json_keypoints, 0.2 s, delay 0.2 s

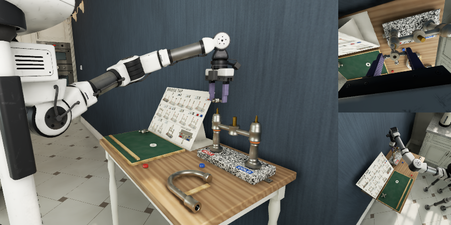R 783 -282 255, -1 0 -100, -39 -92 0, 58. Base. Camera -14 -577 372, 81 55 -20, 56 -83 -1
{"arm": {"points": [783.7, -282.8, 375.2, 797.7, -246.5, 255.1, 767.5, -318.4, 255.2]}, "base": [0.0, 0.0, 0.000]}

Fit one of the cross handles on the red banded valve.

{"arm": {"points": [785.3, -282.4, 349.9, 797.6, -250.8, 229.9, 770.8, -313.3, 230.0]}, "base": [-0.1, 0.0, 0.000]}
